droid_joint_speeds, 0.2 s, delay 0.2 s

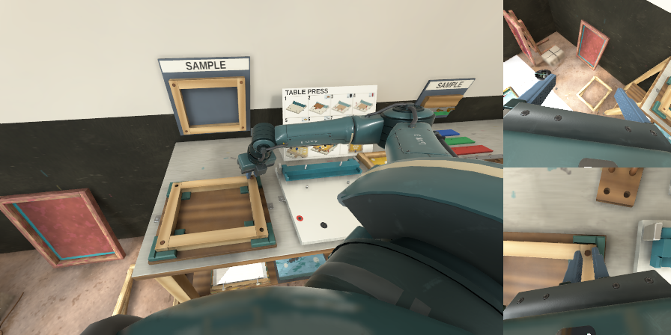R joints 78 70 -92 115 -119 70 66, 465 -333 65, 35 -9 -93, -25 -97 0, 19. L joints -43 67 86 142 -99 90 28, 330 418 320, 75 11 -66, 7 -99 -9, 110. Torso joints 417. Base. Head -37 41. Camera 96 -51 503, 60 -45 -66, -60 -80 0

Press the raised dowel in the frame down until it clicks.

[0.00, -0.01, 0.01, -0.02, 0.01, 0.00, -0.01, 0.82, 0.00, 0.00, 0.00, 0.00, 0.00, 0.00, 0.00, 0.00, 0.000, 0.000, 0.000, 0.00, 0.00, 0.00]
